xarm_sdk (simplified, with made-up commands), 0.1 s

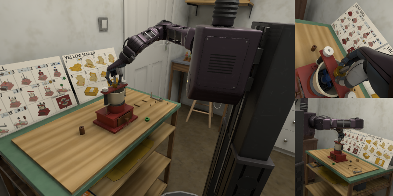R 450 -134 223, -1 1 -100, 99 15 -1, 20, tips 12 21 104, 20 54 105, 5 53 105, -9 35 47, -18 35 43. Base. Camera 150 594 523, 17 -89 -43, -98 -21 5
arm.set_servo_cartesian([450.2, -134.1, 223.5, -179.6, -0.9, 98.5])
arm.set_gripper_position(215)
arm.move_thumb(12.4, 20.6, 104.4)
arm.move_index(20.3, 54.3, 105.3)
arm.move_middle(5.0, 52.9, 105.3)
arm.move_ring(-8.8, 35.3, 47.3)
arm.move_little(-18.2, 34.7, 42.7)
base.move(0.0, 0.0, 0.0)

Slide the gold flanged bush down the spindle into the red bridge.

arm.set_servo_cartesian([450.4, -134.3, 215.4, -179.6, -0.8, 98.5])
arm.set_gripper_position(59)
arm.move_thumb(13.6, 33.0, 101.0)
arm.move_index(19.1, 46.9, 103.3)
arm.move_middle(5.5, 47.1, 103.2)
arm.move_ring(-8.9, 35.5, 47.0)
arm.move_little(-17.6, 33.9, 43.3)
base.move(-0.2, -0.1, 0.0)
